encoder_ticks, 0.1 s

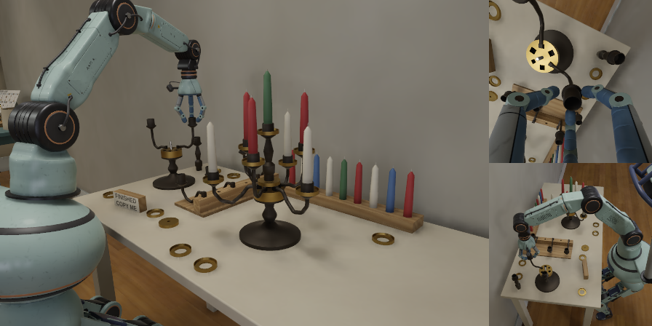R joints -3 28 73 0 70 25, 556 29 964, -2 0 -100, 93 -38 -2, 40, tips 0 -28 146, 25 14 146, -24 14 146. Torso joints 189. Base. Camera -556 -895 1172, 82 51 -26, 52 -85 -3
2015,2364,2874,2045,2844,2335,40,0,-28,146,25,14,146,-24,14,146,189,0,0,2048

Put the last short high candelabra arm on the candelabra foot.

2015,2363,2872,2045,2847,2335,44,0,-31,146,27,15,147,-27,16,146,189,0,0,2048
